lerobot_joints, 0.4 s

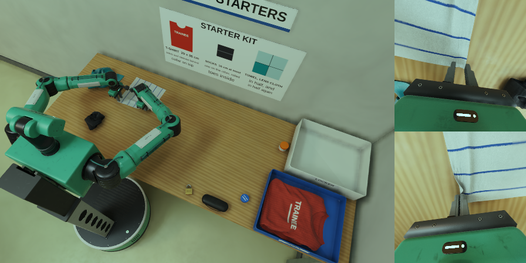R joints 81 21 -98 81 83 -77 -29, 641 -61 853, 1 2 -100, 100 1 1, 2. L joints 71 31 -83 85 74 -86 -36, 644 151 852, 0 -1 -100, -100 0 0, 23. Torso joints 648. Base. Camera -120 -740 2303, 45 17 -88, 40 -92 3
{"right_j1.pos": 80.7, "right_j2.pos": 20.8, "right_j3.pos": -97.5, "right_j4.pos": 81.1, "right_j5.pos": 82.8, "right_j6.pos": -76.8, "right_j7.pos": -28.8, "right_grip.pos": 2, "left_j1.pos": 70.8, "left_j2.pos": 30.7, "left_j3.pos": -82.6, "left_j4.pos": 85.0, "left_j5.pos": 73.9, "left_j6.pos": -85.6, "left_j7.pos": -36.3, "left_grip.pos": 21, "t1.pos": 647.8, "forward.pos": 0.0, "left.pos": 0.0, "turn_left.pos": 0.0}

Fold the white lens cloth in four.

{"right_j1.pos": 80.7, "right_j2.pos": 20.8, "right_j3.pos": -97.5, "right_j4.pos": 81.1, "right_j5.pos": 82.8, "right_j6.pos": -76.8, "right_j7.pos": -28.8, "right_grip.pos": 4, "left_j1.pos": 70.2, "left_j2.pos": 30.7, "left_j3.pos": -82.7, "left_j4.pos": 84.6, "left_j5.pos": 73.5, "left_j6.pos": -85.1, "left_j7.pos": -36.6, "left_grip.pos": 45, "t1.pos": 647.8, "forward.pos": 0.0, "left.pos": 0.0, "turn_left.pos": 0.0}
